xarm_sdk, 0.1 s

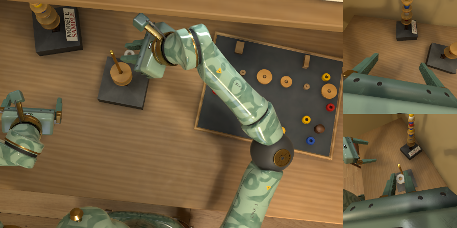R 618 7 326, 14 69 -71, 98 -20 0, 21. L 504 248 218, 64 24 -73, 8 -97 -24, 110. Base. Camera 323 -120 1154, 19 2 -98, 10 -100 0
right.set_servo_cartesian([618.3, 7.1, 325.8, 180.0, -44.9, 78.6])
right.set_gripper_position(163)
left.set_servo_cartesian([503.6, 248.4, 217.7, -161.6, -39.6, -7.1])
left.set_gripper_position(850)
base.move(0.0, 0.0, 0.0)

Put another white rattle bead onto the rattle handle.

right.set_servo_cartesian([621.4, 24.4, 325.1, 180.0, -44.9, 78.6])
right.set_gripper_position(137)
